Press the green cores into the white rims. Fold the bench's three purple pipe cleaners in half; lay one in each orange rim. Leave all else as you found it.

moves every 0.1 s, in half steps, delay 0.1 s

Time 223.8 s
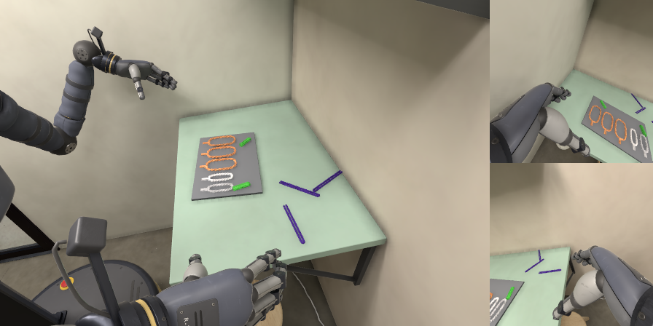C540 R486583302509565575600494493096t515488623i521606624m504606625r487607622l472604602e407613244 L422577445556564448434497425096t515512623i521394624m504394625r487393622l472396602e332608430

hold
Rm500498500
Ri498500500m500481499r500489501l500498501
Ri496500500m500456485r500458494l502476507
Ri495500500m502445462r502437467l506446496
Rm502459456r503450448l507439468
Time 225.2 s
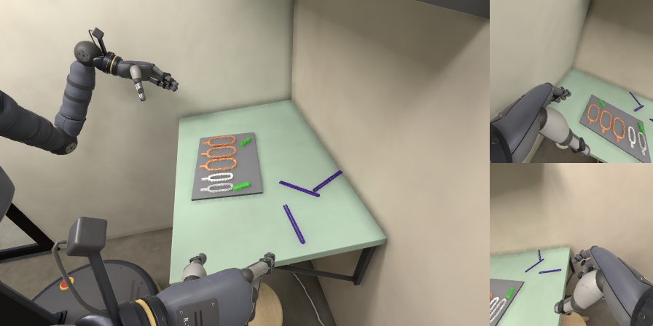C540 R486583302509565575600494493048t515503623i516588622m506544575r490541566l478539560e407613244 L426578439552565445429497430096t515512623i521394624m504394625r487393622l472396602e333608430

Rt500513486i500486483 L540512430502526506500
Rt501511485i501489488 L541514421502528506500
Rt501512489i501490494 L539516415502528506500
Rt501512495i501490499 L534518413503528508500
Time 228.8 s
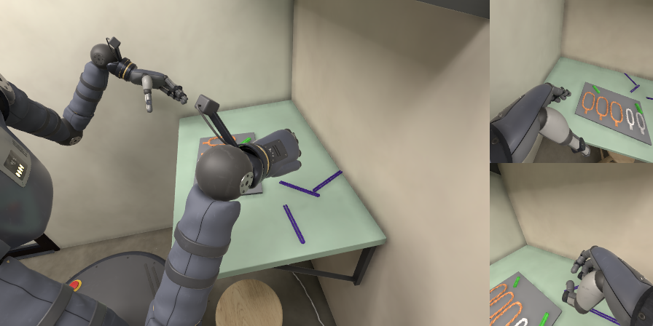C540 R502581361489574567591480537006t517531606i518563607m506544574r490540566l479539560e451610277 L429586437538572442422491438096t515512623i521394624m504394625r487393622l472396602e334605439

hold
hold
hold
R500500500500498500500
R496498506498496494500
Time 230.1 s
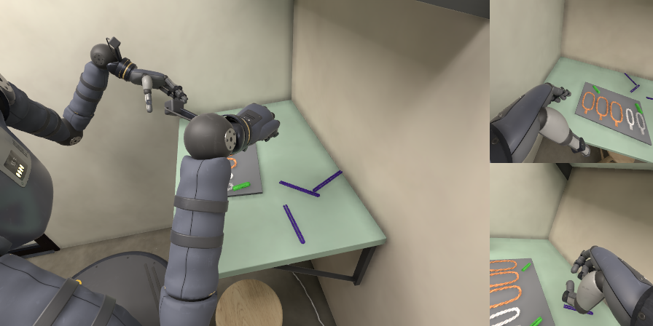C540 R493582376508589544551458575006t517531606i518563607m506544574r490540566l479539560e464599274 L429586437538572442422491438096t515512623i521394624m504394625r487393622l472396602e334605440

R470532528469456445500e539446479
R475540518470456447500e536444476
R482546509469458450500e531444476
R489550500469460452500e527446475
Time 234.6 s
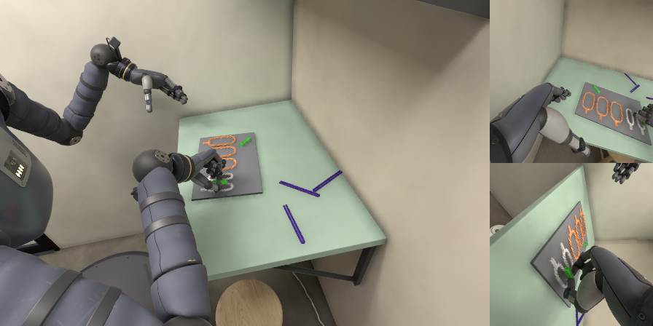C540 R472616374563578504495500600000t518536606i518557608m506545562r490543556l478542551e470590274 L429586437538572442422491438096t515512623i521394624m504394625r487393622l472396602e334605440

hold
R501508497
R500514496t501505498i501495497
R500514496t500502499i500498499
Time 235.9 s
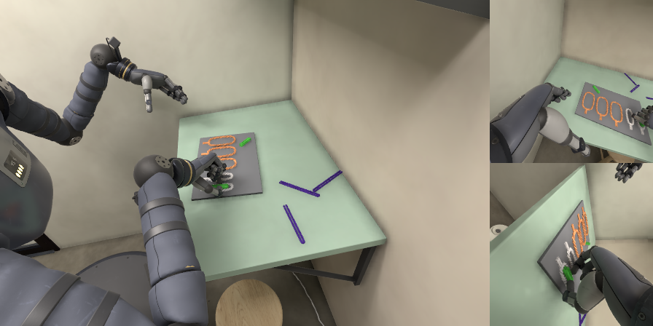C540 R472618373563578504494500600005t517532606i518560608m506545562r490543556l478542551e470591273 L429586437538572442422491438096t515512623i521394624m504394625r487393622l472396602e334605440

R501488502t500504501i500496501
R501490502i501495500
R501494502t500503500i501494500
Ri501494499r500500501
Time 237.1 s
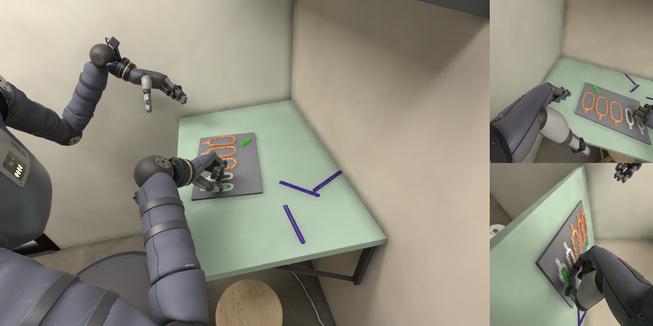C540 R472618374564577505494498600000t517540605i520551605m506544574r490540566l479539559e470591273 L428586436538572442422491438096t515512623i521394624m504394625r487393622l472396602e334605439

Ri501495499m500500497r500500497l501500497
Rm500500497r500500497
Rm500500497r500500497l501501497
Rm500500497r500500497
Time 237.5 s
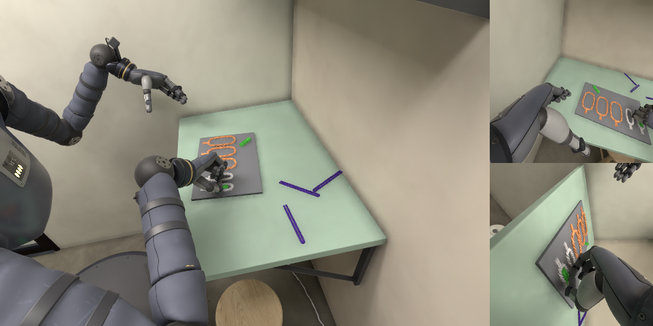C540 R472618374563577505494498600000t517540605i520551605m506544569r490540561l479540555e470591273 L429586437538572442422491438096t515512623i521394624m504394625r487393622l472396602e334606439

R498526494m500500497r500500497l500500498
R498516494m500500497r500501497l500500498
R499500496496498501500r500500498
R500484500496494500500t501501500i500499501m500500501r500500501l500501500
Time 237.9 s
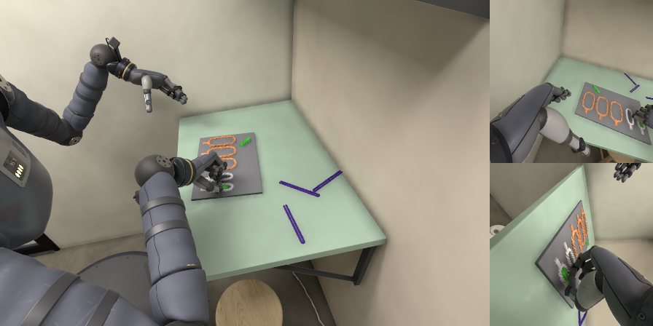C540 R472617374562578504493500600000t517540605i520551606m506544566r490540558l479540553e470590273 L429586437538572442422491438096t515512623i521394624m504394625r487393622l472396602e334606440

R504468511497490499500t500495501i498506501m500500505l500500503
R515462539499480498500t500492501i498511501m500500506r500500506l500499503
R522470566500468500500t500492501i498510501m500500506l500499502
R529478583500462500500l500500502
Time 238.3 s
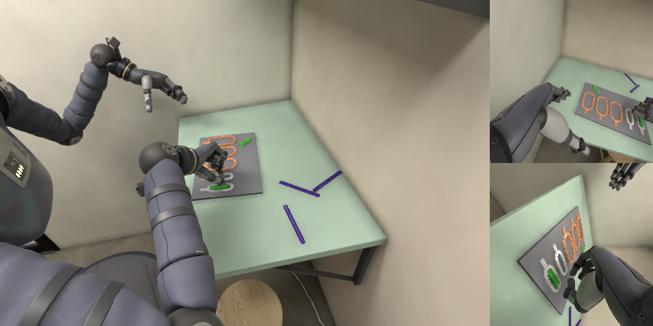C540 R476611384561578514476501597005t517532606i518561608m507544573r491540564l479539556e474585278 L429586437538572442422491438096t515512623i521394624m504394625r487393622l472396602e334605440

R530486587503462501500r500500502l500500502
R529492590503462501500i500501500r500500502
R529498590500460500500l500500502
R529502590500460500500
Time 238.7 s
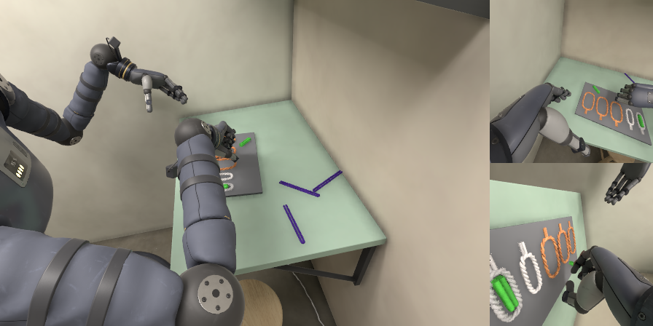C540 R481609401556578529453501588007t518531606i518562608m507544574r491540566l478539558e479578289 L429586437538572442422491438096t515512623i521394624m504394625r487393622l472396602e334605440

R530506587501462502500
R529510583503462501500
R527514578502464499500
R520518559502472499500
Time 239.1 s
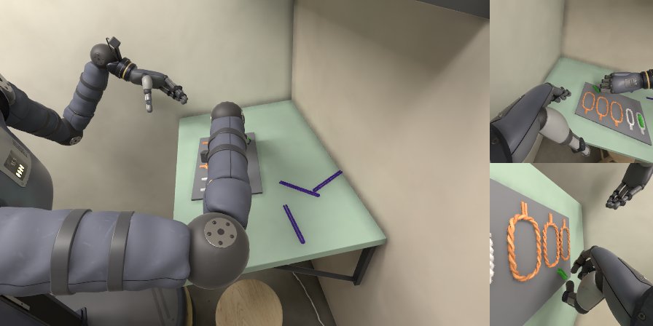C540 R487611420546578543431500572007t518531606i518563608m507544574r491540566l478539559e480573304 L429586437538572442422491438096t515512623i521394624m504394625r487393622l472396602e334605440

R511520534502482499500
R503512514502490499500
hold
hold
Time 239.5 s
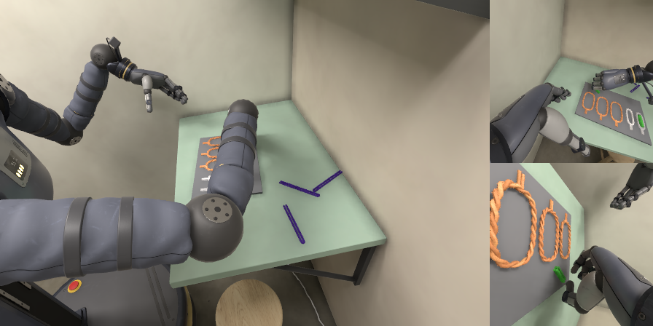C540 R488614425542578547425500566007t518531606i518563608m507544574r491540566l478539559e478574310 L429586437538572442422491438096t515512623i521394624m504394625r487393622l472396602e334605440

hold
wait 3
R502502499
hold
hold
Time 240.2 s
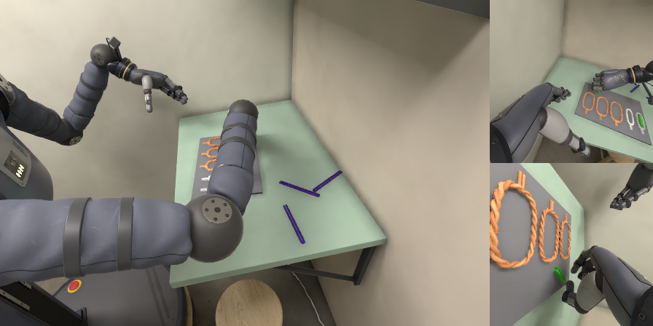C540 R488614424542578547425500566007t518531606i518563608m507544574r491540566l478539559e478574310 L429586437538572442422491438096t515512623i521394624m504394625r487393622l472396602e334605440

hold
R499508498
R501518497
R501524497
R500520500t500504500i500496500
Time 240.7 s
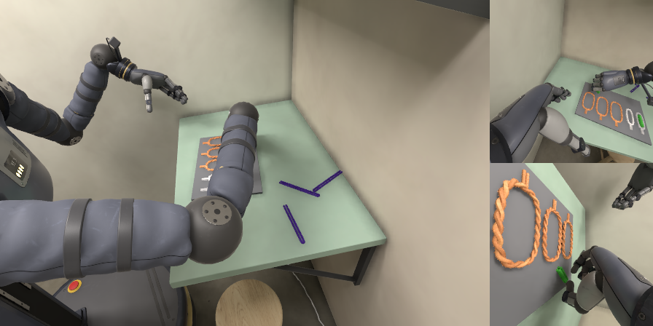C540 R489617424542578547425500566007t518531606i518563608m507544574r491540566l478539559e477576309 L429586437538572442422491438096t515512623i521394624m504394625r487393622l472396602e334605440

R500514500t500505500i500495500
R500508500
Ri501495500
Rt500499499i500498499
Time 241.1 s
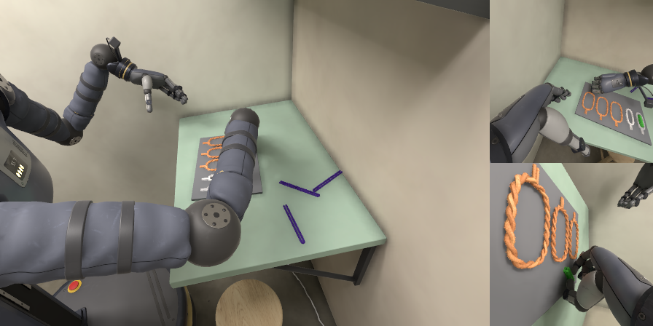C540 R488619424542578547425500566001t517535607i518559608m507544574r491540566l478539559e477577310 L429586437538572442422491438096t515512623i521394624m504394625r487393622l472396602e334605440

Rt501502498i501496498m500500498r500500498l501500499
Rt501505496i501494496m500500497r500500497l501500497
Rt501506497m500500497
Rt501507497i501493497m500500497r500500497l501500497
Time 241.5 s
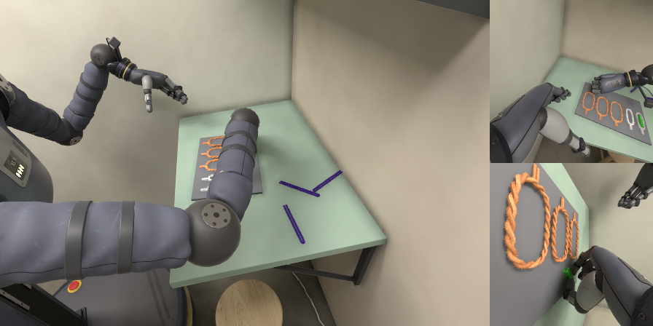C540 R489619424542578547425500566000t518535605i519557607m507544571r491540564l479539557e477577310 L429586437538572442422491438096t515512623i521394624m504394625r487393622l472396602e334605440

Rm500500497r500500497
Rm500500497l500500498
Rt501508497m500500497r499500497l500500498
Rm500500497l500500498
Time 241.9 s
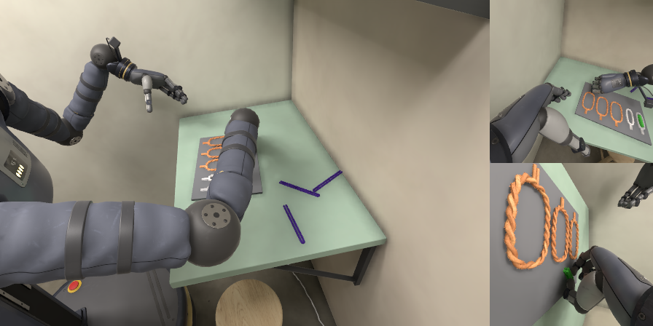C540 R488619424542578547425500566000t518535606i519556608m507544568r491540561l479539555e477577310 L429586437538572442422491438096t515512623i521394624m504394625r487393622l472396602e334605440

R500498500i502493496m500500497r500501497l500501498
R500488500
R499476498498504501500m500501497r500501498l500501498
R493468486498512501500
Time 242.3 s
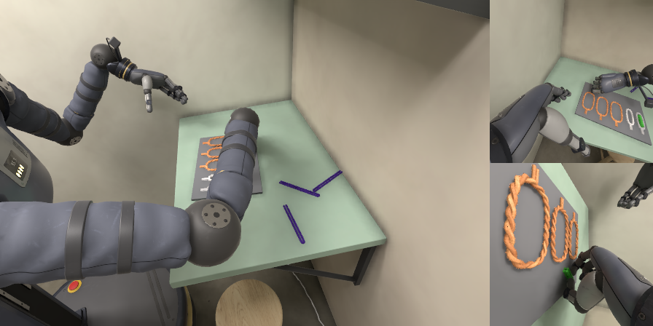C540 R489617424542578546426500567000t518536606i520556608m507544564r490541558l479540552e478575309 L429586437538572442422491438096t515512623i521394624m504394625r487393622l472396602e334605440

R486466469500522500500e518476463
R478472453500530500500i500492496r499501499l500501499
R472482442500534500500
R471490438500536500500
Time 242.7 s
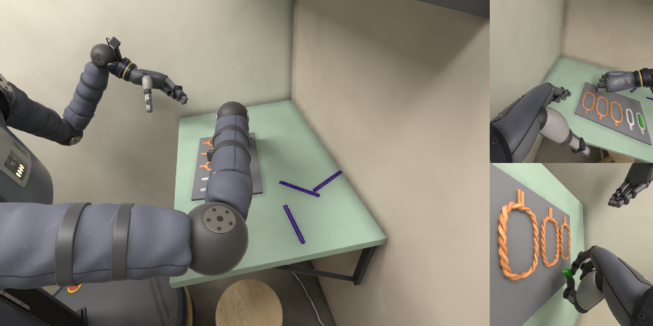C540 R485612416549578539438501578000t518536606i519556608m507545563r490541556l478541551e481573300 L429586437538572442422491438096t515512623i521394624m504394625r487393622l472396602e334605440

R473494438500536500500r500502499
R472498436500536500500
R472502436500536500500
R471506438500536500500
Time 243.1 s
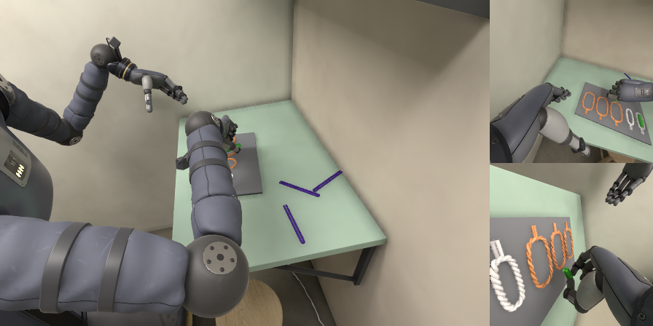C540 R479611400558578523463500593000t518536606i518556608m507545563r490543555l478542550e479579290 L429586437538572442422491438096t515512623i521394624m504394625r487393622l472396602e334605440

R473508438500536500500
R473512440500534500500
R475516445500532500500
R481520460498526501500
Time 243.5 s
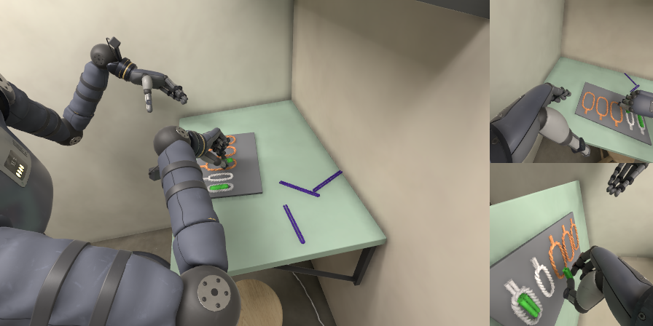C540 R473613387562578509487499599000t518536606i518556608m507545563r490543555l478542550e475586285 L429586437538572442422491438096t515512623i521394624m504394625r487393622l472396602e334605440

R487520477497518499500
R495512491
hold
hold
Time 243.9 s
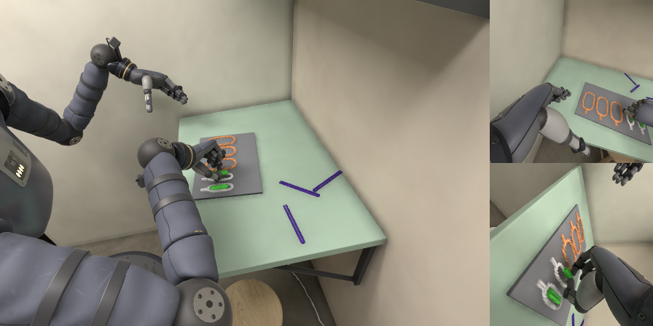C540 R472616384563578503495500600000t518536606i518556608m507545563r490543555l478542550e473588285 L429586437538572442422491438096t515512623i521394624m504394625r487393622l472396602e334605440

R502510499
R502516499t500505497i501494496
R499514498t500502499i500498499
R499506498t500499500i500501500
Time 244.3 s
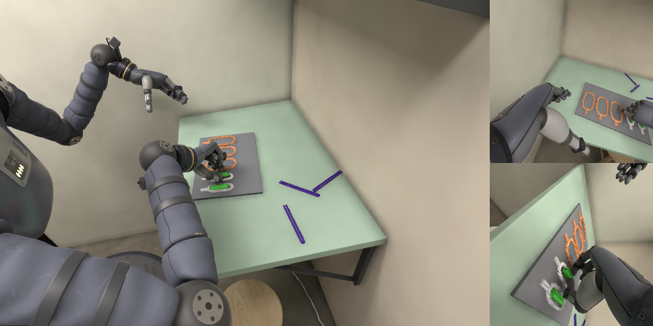C540 R472618384563578503495500600000t518535606i519556608m507545563r490543555l478542550e473589285 L429586437538572442422491438096t515512623i521394624m504394625r487393622l472396602e334605440

Rt500498500i500502500
Rt500496501i499504500
Rt500497500
R499502498t501497501
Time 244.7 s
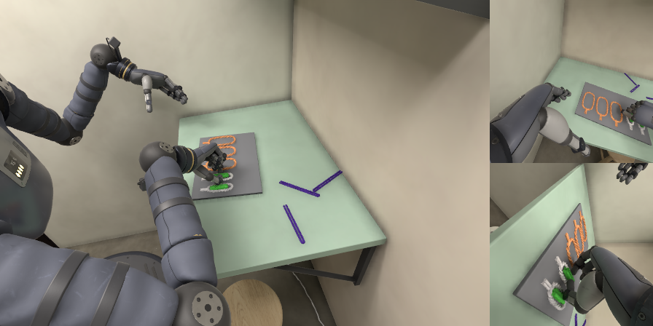C540 R472618383563578503495500600004t517533606i518559608m507545563r490543555l478542550e473589284 L429586437538572442422491438096t515512623i521394624m504394625r487393622l472396602e334605440

Rt501498500i500502500
Rt501498500
Ri500502501
R500496500
R500490500t500498501i500500501m500499505r500498505l500498504
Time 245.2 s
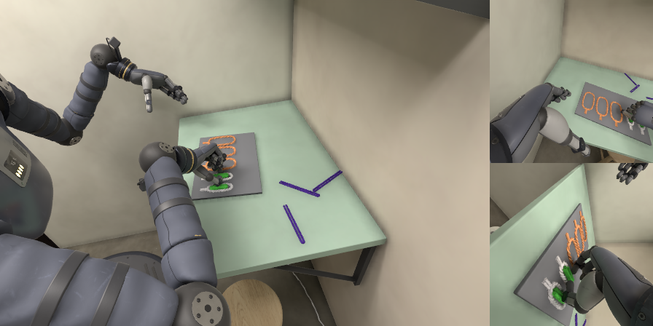C540 R472618383563578503495501600008t518530606i518561608m507545563r490543555l478542550e473589284 L429586437538572442422491438096t515512623i521394624m504394625r487393622l472396602e334605440

R503488501t499499500i500495500m499499512r500497511l501497509
R501490502t499500500
R500494500i501494500m500500506
Ri501495500
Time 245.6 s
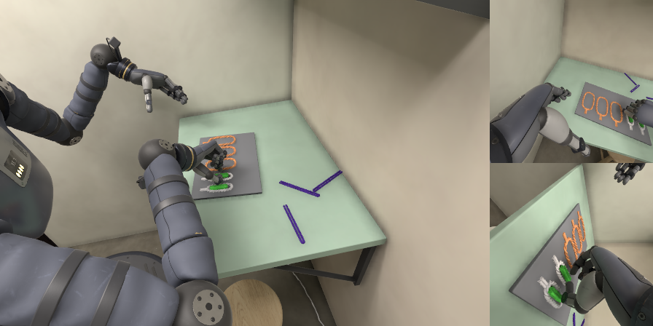C540 R472616383563578503495501600005t518530606i518557608m506543574r490540566l479539559e473589285 L429586437538572442422491438096t515512623i521394624m504394625r487393622l472396602e334605440

R500504500i501495499
R500512500t500502499i500499498r500500499
R500518500t500505499i500497498m500500498r500500498l500501498
R500520500t500506498i500497498m500500497r500500497l501500497
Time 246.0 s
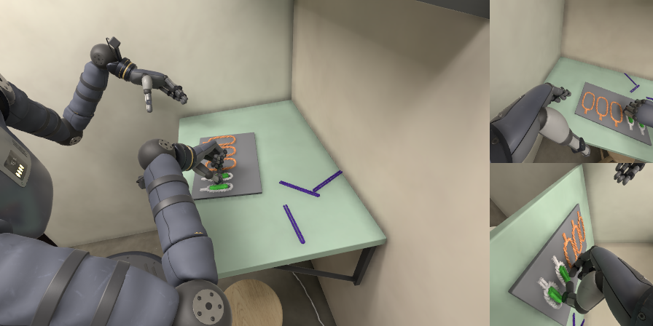C540 R472617384563577503495500600001t518532606i519553606m507543574r490540565l479539559e473589285 L429586437538572442422491438096t515512623i521394624m504394625r487393622l472396602e334605440

R499524498i501497499m500500497r500500497l501500497
R499528496t501504499i501496500m500500497r500500497l501500497
R499528496t500502500i500498501m500500497r500500497
Rt501501500i500499502m500500497r500500497l500501498
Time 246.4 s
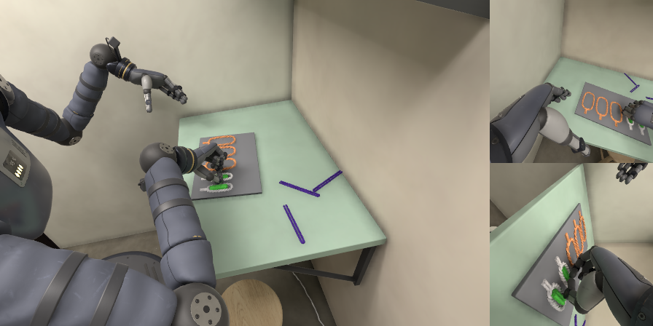C540 R472618384564577504495499600000t517536605i520550604m507543569r490540562l479539555e472590284 L428586436538572442422491438096t515512623i521394624m504394625r487393622l472396602e333605439

Rm500500497r500501498
Rm500501498l500501499
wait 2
R500514496
R500498496496502501500t501500501r500501500
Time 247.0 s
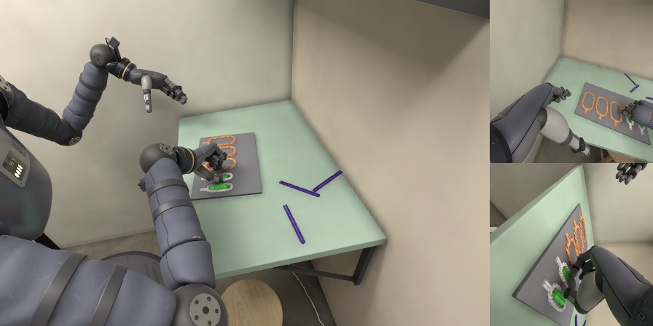C540 R472618384563577504495499600000t517536605i520550604m507544567r490541560l479540554e472590284 L429586436538572442422491438096t515512623i521394624m504394625r487393622l472396602e334606439

R505482496498504501500t500498501i499504503m500499502r500500501l500500502
R515466494499508498500t500495503i499510503m500499505r500499504l500499504
R543462490501520497500t500493502i498514502m500499507r500499505
R572470486501530497500i498511501r500500505l500500503e511480502
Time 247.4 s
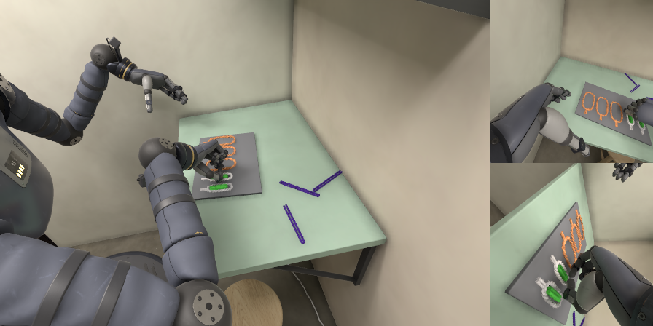C540 R474613383563578500500500600002t518533607i519557608m507543570r490540562l479540556e474588286 L429586437538572442422491438096t515512623i521394624m504394625r487393622l472396602e334605440

R590484484501536497500t500497499r500500502l500500502e511482500
R598492483503538497500r500500501e506488500
R600502482503538497500e503496501
R597506481502536495500l501500501e502496506
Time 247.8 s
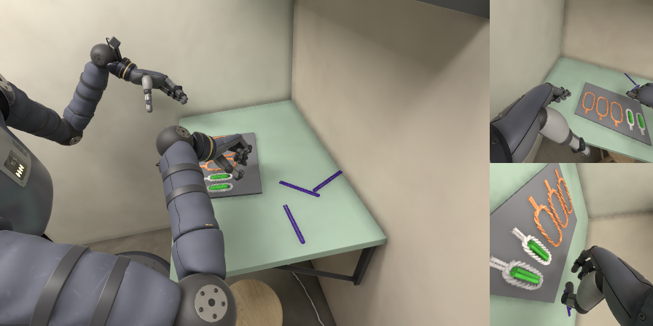C540 R496610378562577483529498596010t518529606i517565608m507543574r490540566l478539559e475585286 L429586437538572442422491438096t515512623i521394624m504394625r487393622l472396602e334605439

R592514483500534496500e502498510
R584518484501532497500
R560524489501526497500
R534524494501518497500
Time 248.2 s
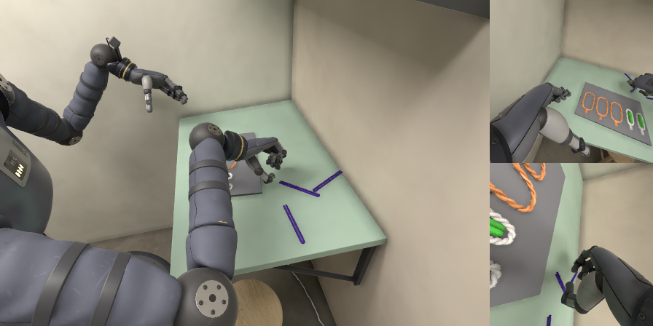C540 R512614374558576470549497587010t518529606i517565608m507543574r490540566l479539560e475585288 L429586437538572442422491438096t515512623i521394624m504394625r487393622l472396602e333605439

R512514498
R504504499
hold
hold
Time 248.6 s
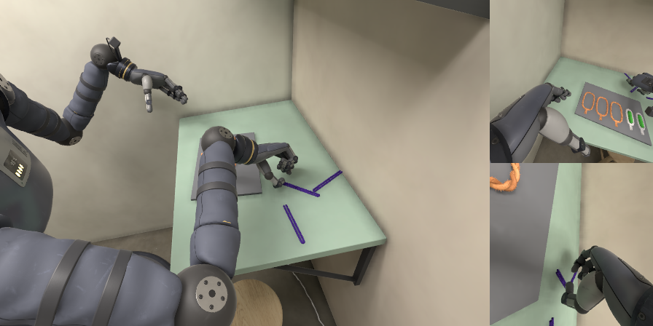C540 R515616374557575467554496584010t518529606i517565608m507543574r490540566l479539560e475586289 L429586437538572442422491438096t515512623i521394624m504394625r487393622l472396602e333605439

R499512498
R499524496
R499528496
R500526500t500504500i501495499
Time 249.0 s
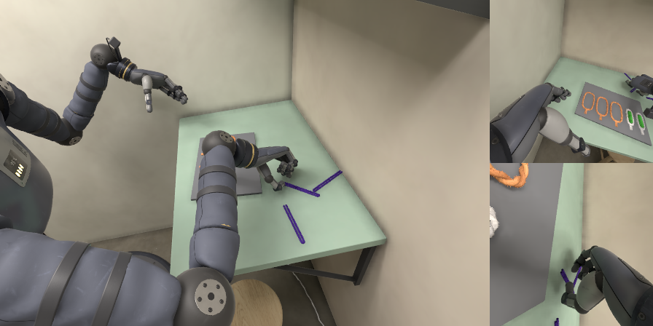C540 R515621373557575467554496584010t518529606i517565608m507543574r490540566l479539560e474588288 L429586437538572442422491438096t515512623i521394624m504394625r487393622l472396602e333605439

R498518501t500505500i501495500
R498510501i501495500
Ri500495500
Ri500495500
